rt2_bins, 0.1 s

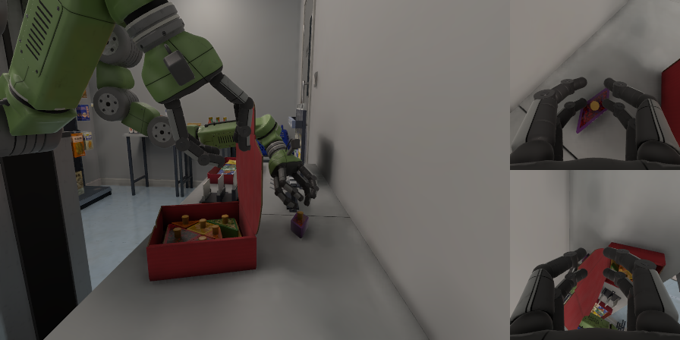R 541 -210 1029, 37 38 -85, -80 -33 -50, 24, tips 18 -20 146, 18 20 147, -18 20 147, -18 -20 146. L 644 116 849, 49 -58 -65, -76 -65 0, 24, tips 18 20 146, 18 -20 147, -18 -20 147, -18 20 147. Base. Camera 654 -579 1083, -19 96 -23, 98 20 1

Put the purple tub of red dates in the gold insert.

0 128 128 128 128 128 128 207 128 128 128 128 128 128 128 128 128 128 128 128 128 128 127 128 128 135 206 128 128 128 128 128 128 128 128 128 128 128 128 128 128 128
